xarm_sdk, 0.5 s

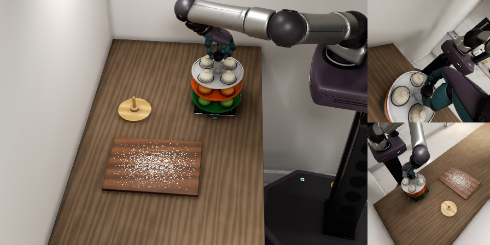R 469 51 213, 0 -1 -100, -90 -43 0, 27, tips 13 24 124, 23 67 125, 6 67 125, -10 40 59, -21 40 54. Base. Camera 235 1464 1309, 17 -69 -71, -97 -24 0
arm.set_servo_cartesian([468.8, 50.8, 213.0, 179.8, -0.4, -64.5])
arm.set_gripper_position(243)
arm.move_thumb(13.1, 24.5, 124.3)
arm.move_index(23.3, 67.0, 125.4)
arm.move_middle(5.7, 66.9, 125.1)
arm.move_ring(-9.5, 40.1, 58.9)
arm.move_little(-21.1, 39.8, 53.5)
base.move(0.0, 0.0, 0.0)

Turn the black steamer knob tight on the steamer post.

arm.set_servo_cartesian([469.2, 50.1, 213.4, 180.1, 0.1, -78.8])
arm.set_gripper_position(110)
arm.move_thumb(16.7, 34.7, 122.3)
arm.move_index(22.6, 61.3, 124.2)
arm.move_middle(5.5, 61.6, 123.4)
arm.move_ring(-10.5, 41.9, 56.2)
arm.move_little(-21.2, 40.9, 51.3)
base.move(0.1, -0.1, 0.0)
